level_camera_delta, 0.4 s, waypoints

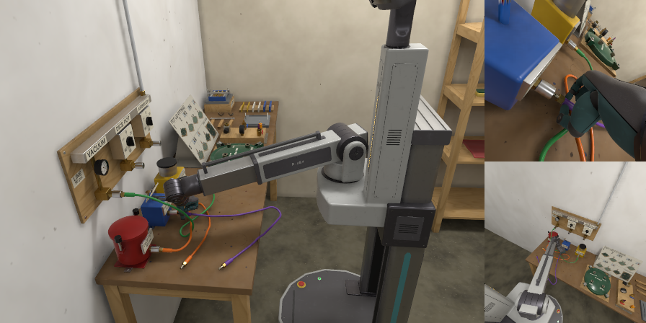R -284 904 1209, -1 100 0, 19 0 98, 0, tips 17 36 104, 19 59 104, 7 33 70, -8 29 64, -17 31 57. Base. Camera 925, -3 48 88, 100 6 0

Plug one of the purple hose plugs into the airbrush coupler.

R491501498t505526480i506477480m500499500r500501499l501500501 B500500500
